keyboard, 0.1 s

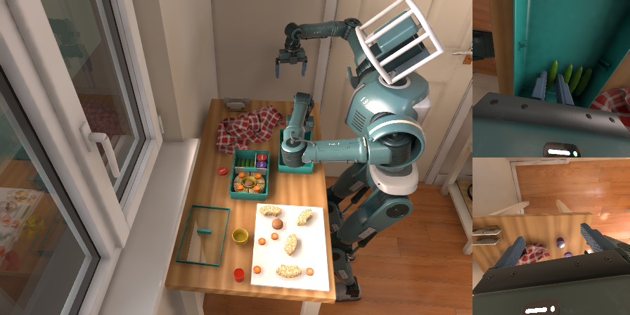R 225 946 1524, 1 100 1, 100 -1 10, 110. L 235 1080 1210, 0 100 0, -100 0 10, 19. Base. Camera 1099, -2 70 72, 100 3 0

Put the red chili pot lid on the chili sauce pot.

L> r4 s1
